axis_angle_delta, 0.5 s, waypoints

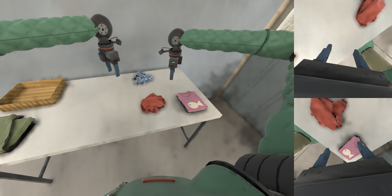R 666 -303 1073, -4 -7 -100, 87 -49 0, 86. L 670 63 1132, 0 0 -100, -82 -57 0, 69. Base. Head -12 45. Camera 143 -19 1427, 68 -15 -71, -21 -98 0

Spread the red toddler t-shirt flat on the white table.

right position: -1.0 6.1 -10.5; rotation: -0.57 0.25 0.78 12.2; gripper: 9.8
base: 0.0 0.0 0.0
